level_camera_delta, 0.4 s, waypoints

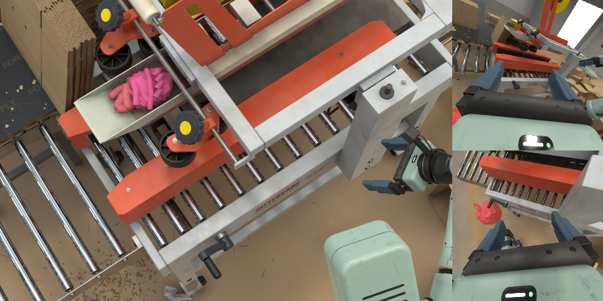R 276 1445 484, -62 73 28, 45 5 89, 94. L -87 1433 33, -14 7 99, 96 -22 16, 94. Camera 2480, -3 94 34, 100 3 0

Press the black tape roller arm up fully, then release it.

R371540481489503549500 L500501500
